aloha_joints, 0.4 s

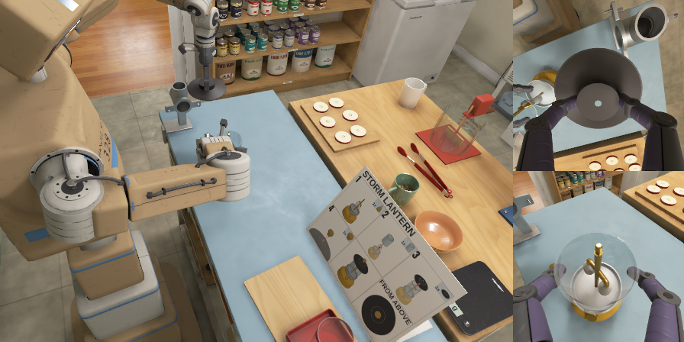R joints 81 1 -118 84 -14 -30 -161, 472 96 168, 51 57 -64, 75 -67 0, 84, tips 0 -53 146, 0 47 147. L joints 114 25 -126 74 -71 27 26, 476 309 279, 0 0 -100, 35 94 0, 48, tips 0 32 146, 0 -32 146. Torso joints 694. Base. Camera 100 -731 1059, 34 58 -74, 90 -43 8
[1.988, 0.440, -2.201, 1.288, -1.242, 0.478, 0.453, 0.38, 0.000, 0.032, 0.146, 0.000, -0.032, 0.146, 1.408, 0.023, -2.053, 1.458, -0.252, -0.531, -2.819, 0.66, 0.000, -0.053, 0.146, 0.000, 0.047, 0.147, 0.694, 0.000, 0.000, 0.000]

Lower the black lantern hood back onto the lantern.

[1.988, 0.439, -2.202, 1.285, -1.242, 0.480, 0.451, 0.26, 0.000, 0.007, 0.138, 0.000, 0.003, 0.133, 1.392, 0.018, -2.065, 1.438, -0.231, -0.527, -2.832, 0.67, 0.000, -0.055, 0.146, 0.000, 0.050, 0.147, 0.694, 0.000, 0.000, 0.000]
